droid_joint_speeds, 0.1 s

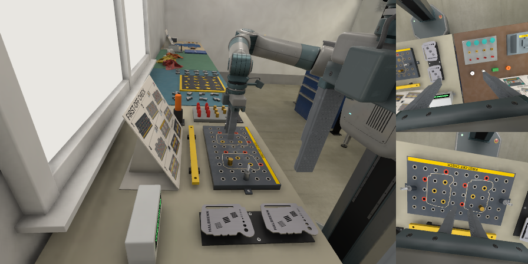R joints 100 32 -100 111 -84 82 -101, 551 -112 91, 0 1 -100, 0 100 1, 35. L joints 123 58 -101 92 108 -107 35, 570 430 313, 0 0 -100, 0 100 0, 128. Torso joints 688. Base. Camera 746 581 485, -9 -87 -49, -100 7 6

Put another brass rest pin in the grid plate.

[0.00, 0.53, 0.00, 0.15, -0.04, 0.08, -0.37, 0.73, 0.00, 0.00, 0.00, 0.00, 0.00, 0.00, 0.00, 0.00, 0.000, 0.000, 0.000, 0.00]
